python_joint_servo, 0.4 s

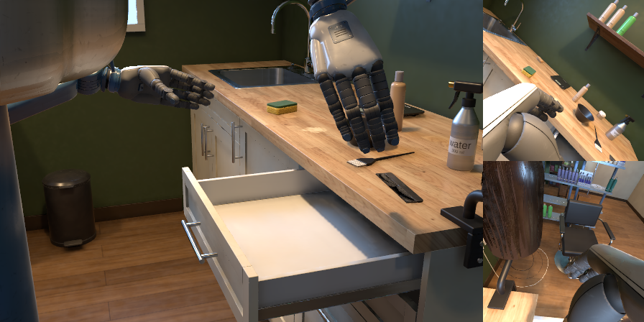R joints -44 119 12 140 81 -84 -134, 385 -494 1116, 29 -22 -93, -86 -48 -16, 136, tips 21 -15 175, 30 148 177, 6 149 178, -18 150 173, -40 147 146. L joints -4 22 -13 114 72 -42 30, 601 37 1072, -2 -96 -28, -100 2 2, 136, tips 21 15 175, 30 -148 177, 6 -149 178, -18 -150 173, -40 -147 146. Torso joints 593. Camera -526 -706 1343, 84 44 -32, 47 -88 -1
right.servo_j([-0.773, 2.078, 0.210, 2.435, 1.422, -1.468, -2.343])
right.gripper.move(0.136)
right.move_thumb(0.021, -0.015, 0.175)
right.move_index(0.030, 0.148, 0.177)
right.move_middle(0.006, 0.149, 0.178)
right.move_ring(-0.018, 0.150, 0.173)
right.move_little(-0.040, 0.147, 0.146)
left.servo_j([-0.068, 0.385, -0.230, 1.992, 1.252, -0.733, 0.531])
left.gripper.move(0.136)
left.move_thumb(0.021, 0.015, 0.175)
left.move_index(0.030, -0.148, 0.177)
left.move_middle(0.006, -0.149, 0.178)
left.move_ring(-0.018, -0.150, 0.173)
left.move_little(-0.040, -0.147, 0.146)
torso.move(0.593)

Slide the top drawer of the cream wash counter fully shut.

right.servo_j([-0.772, 2.077, 0.209, 2.436, 1.422, -1.468, -2.343])
left.servo_j([-0.130, 0.420, -0.252, 2.033, 1.241, -0.701, 0.421])
